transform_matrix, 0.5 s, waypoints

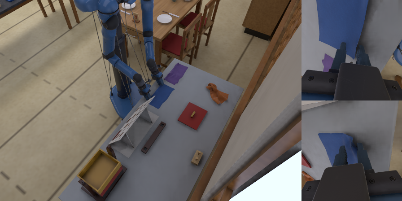R 398 -235 25, 48 0 -88, -88 -1 -48, 25. L 396 -37 25, 48 1 -88, -88 -1 -48, 26. Base. Camera 1022 -1120 1531, -33 48 -82, 83 56 0
right matrix: 0.008 -0.877 0.480 0.398 -1.000 -0.008 0.001 -0.235 0.003 -0.480 -0.877 0.025; gripper: 0.025
left matrix: 0.015 -0.875 0.483 0.396 -1.000 -0.012 0.009 -0.037 -0.002 -0.483 -0.875 0.025; gripper: 0.026
base: 0.000 0.000 0.000

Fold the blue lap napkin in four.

right matrix: 0.008 -0.911 0.412 0.386 -1.000 -0.008 0.002 -0.235 0.001 -0.412 -0.911 0.034; gripper: 0.031
left matrix: 0.015 -0.912 0.411 0.385 -1.000 -0.013 0.008 -0.037 -0.002 -0.411 -0.912 0.034; gripper: 0.031
